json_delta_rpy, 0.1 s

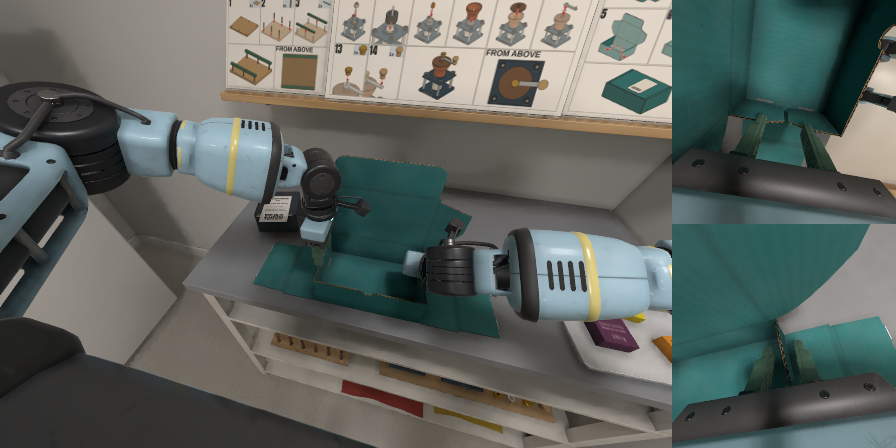R 545 -100 57, 62 -1 -78, -2 -100 0, 29. L 511 137 85, -1 0 -100, -100 1 1, 49. Base. Head 14 44. Camera 168 19 517, 70 17 -69, 24 -97 0

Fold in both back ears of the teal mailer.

{"right": {"position": {"x": -8.9, "y": -2.9, "z": 12.3}, "rotation": {"roll": 0.2, "pitch": 1.3, "yaw": 0.0}, "grip": 0.40}, "left": {"position": {"x": 1.2, "y": 0.8, "z": -1.4}, "rotation": {"roll": 0.2, "pitch": -1.7, "yaw": 0.3}, "grip": 0.45}}
